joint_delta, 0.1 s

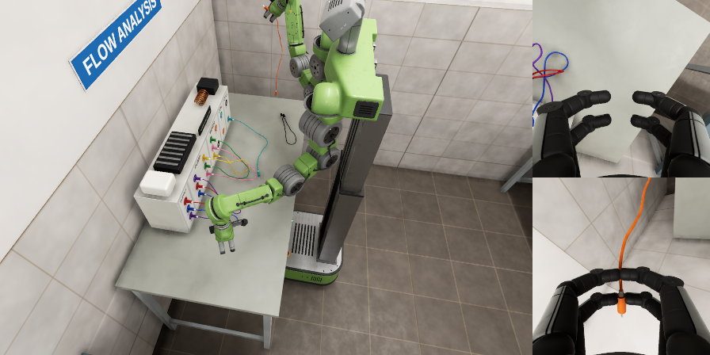R joints 55 12 83 63 133 133 0, 401 -640 585, 48 -63 -61, 37 78 -51, 0, tips 18 -6 130, 18 5 131, -18 11 129, -18 -11 129. L joints 46 -15 76 49 124 144 11, 374 496 194, 0 0 -100, -40 92 0, 26, tips 18 21 131, 18 -21 130, -18 -21 131, -18 21 131. Torso joints 847. Base. Camera 125 1012 1284, 11 -62 -78, -98 -18 0

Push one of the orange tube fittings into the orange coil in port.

Rt500528474i500462457m500463465r500536465 L500500500500500500500499t500500500i500500500m500500500r500500500 B500500500
